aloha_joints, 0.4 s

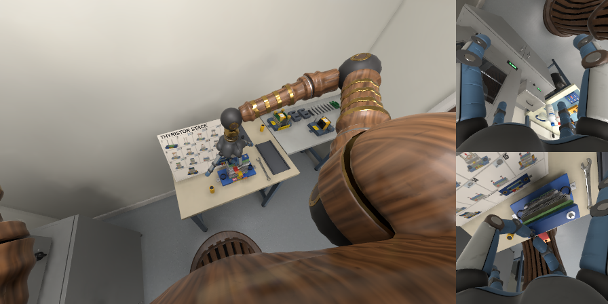R joints 53 93 -112 132 77 -72 -115, 484 -198 184, -1 -1 -100, -96 -28 1, 15, tips 0 -17 163, 145 0 159, 0 17 163, -143 0 160. L joints 7 110 60 143 -125 -90 -66, 128 526 514, 0 0 -100, 0 -100 0, 195, tips 0 110 179, 110 0 179, 0 -110 179, -110 0 179. Torso joints 481. Base. Head -22 55. Camera 103 -27 855, 53 -22 -82, -38 -93 0
[0.123, 1.921, 1.049, 2.503, -2.190, -1.576, -1.150, 1.00, 0.000, 0.110, 0.179, 0.110, 0.000, 0.179, 0.000, -0.110, 0.179, -0.110, 0.000, 0.179, 0.920, 1.628, -1.960, 2.310, 1.349, -1.254, -2.015, 0.08, 0.000, -0.017, 0.163, 0.145, 0.000, 0.159, 0.000, 0.017, 0.163, -0.143, 0.000, 0.160, 0.481, 0.000, 0.000, 0.000, -0.385, 0.958]

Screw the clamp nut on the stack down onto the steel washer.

[0.123, 1.922, 1.048, 2.502, -2.191, -1.577, -1.150, 1.00, 0.000, 0.110, 0.179, 0.110, 0.000, 0.179, 0.000, -0.110, 0.179, -0.110, 0.000, 0.179, 0.902, 1.678, -1.988, 2.310, 1.369, -1.196, -2.611, 0.08, 0.000, -0.017, 0.163, 0.146, 0.000, 0.157, 0.000, 0.017, 0.163, -0.146, 0.000, 0.157, 0.481, 0.000, 0.000, 0.000, -0.383, 0.959]
